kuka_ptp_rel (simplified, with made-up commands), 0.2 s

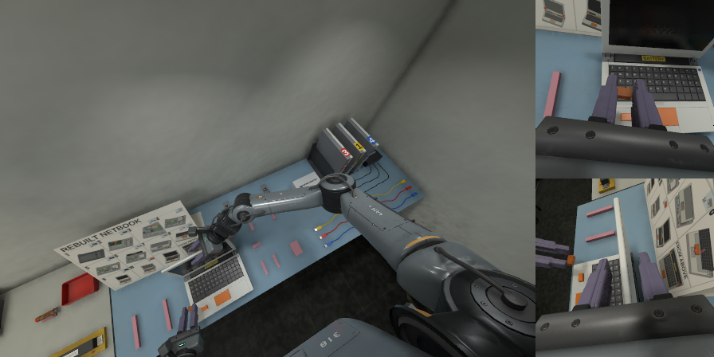R joints 52 14 -88 84 -33 1 -127, 386 187 188, -9 81 -58, 99 2 -13, 38. L joints -22 63 -72 122 60 -18 -148, 231 272 127, 80 -11 -59, -14 -99 0, 23. Torso joints 588. Base. Camera 217 -29 901, 41 -21 -89, -45 -89 0

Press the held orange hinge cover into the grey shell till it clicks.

R: PTP_REL {A1 0.24, A2 0.34, A3 0.15, A4 0.67, A5 -0.28, A6 -0.21, A7 0.38}
L: PTP_REL {A1 0.51, A2 -2.65, A3 0.16, A4 -0.52, A5 0.28, A6 -0.58, A7 -1.68}
L: GRIP(0.0)
